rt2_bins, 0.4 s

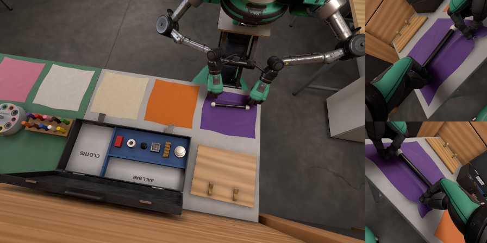R 423 -100 815, -1 -1 -100, 95 30 -1, 0, tips 16 46 125, 26 47 125, 6 47 125, -10 40 64, -21 39 57. L 427 80 815, -1 1 -100, -96 29 1, 0, tips 15 -41 125, 24 -48 125, 6 -48 126, -10 -40 66, -21 -39 60. Base. Camera 926 -201 1687, -34 -5 -94, -17 99 1

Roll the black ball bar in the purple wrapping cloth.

0 128 128 128 128 128 128 255 129 132 125 127 126 127 128 126 127 128 128 125 129 128 126 128 129 128 128 128 128 255 131 111 117 125 136 123 127 136 123 128 128 124 128 127 125 128 128 128
